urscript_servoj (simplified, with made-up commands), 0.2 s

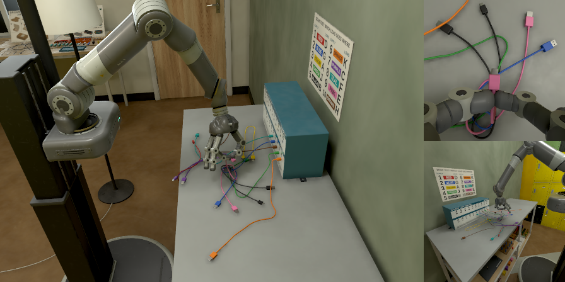R joints 8 47 31 111 124 -61 64, 581 30 108, 16 -43 -89, -90 -43 5, 0, tips 0 -12 159, 30 95 176, 0 8 162, -30 94 176. Torso joints 890. Base. Camera 510 -1015 893, 0 83 -55, 100 -4 -5
servoj([0.1478, 0.8183, 0.5411, 1.9448, 2.1698, -1.0675, 1.1144])
rq_move(255)
set_thumb([0.000, -0.012, 0.159])
set_index([0.030, 0.095, 0.176])
set_middle([0.000, 0.008, 0.162])
set_ring([-0.030, 0.094, 0.176])
set_torso([0.890])
set_base([0.000, 0.000, 0.0000])

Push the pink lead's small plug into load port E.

servoj([0.0804, 0.8320, 0.5506, 1.9390, 2.0895, -1.0810, 1.0975])
set_thumb([0.000, 0.004, 0.148])
set_middle([0.000, -0.018, 0.143])
set_ring([-0.030, 0.094, 0.177])
set_base([0.000, 0.000, 0.0004])
